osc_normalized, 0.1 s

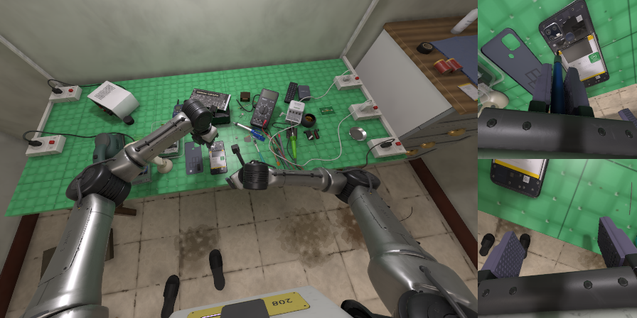R 415 -42 60, 37 21 -91, 49 -87 0, 94. L 565 70 90, 0 0 -100, -64 -77 0, 17. Camera 218 -9 666, 40 -6 -92, -15 -99 0

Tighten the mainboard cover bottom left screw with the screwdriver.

[0.000, 0.000, 0.000, 0.000, 0.000, 0.000, -1.00, 0.000, -0.003, 0.000, -0.001, 0.000, 0.355, 0.64]
